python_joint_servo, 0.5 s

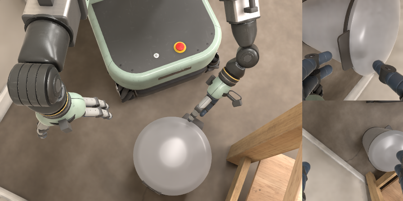R joints 23 103 53 0 -103 -113, 474 -350 685, 0 0 -100, 0 100 0, 126, tips 0 -75 146, 12 74 147, -12 74 147. L joints -4 54 40 63 -47 76, 495 -23 385, 31 -67 -67, 28 -61 74, 61, tips 0 39 146, 12 -39 146, -12 -39 146. Torso joints 311. Camera 678 -245 1359, -27 10 -96, 35 94 0
right.servo_j([0.401, 1.802, 0.053, 0.000, -1.802, -1.973])
right.gripper.move(0.126)
right.move_thumb(0.000, -0.075, 0.146)
right.move_index(0.012, 0.074, 0.147)
right.move_middle(-0.012, 0.074, 0.147)
left.servo_j([-0.076, 0.938, 0.040, 1.104, -0.814, 1.323])
left.gripper.move(0.061)
left.move_thumb(0.000, 0.039, 0.146)
left.move_index(0.012, -0.039, 0.146)
left.move_middle(-0.012, -0.039, 0.146)
torso.move(0.311)

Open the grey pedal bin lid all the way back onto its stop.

left.servo_j([-0.130, 0.938, 0.063, 1.115, -0.774, 1.352])
left.move_thumb(0.000, 0.040, 0.146)
left.move_index(0.012, -0.039, 0.147)
left.move_middle(-0.012, -0.039, 0.147)
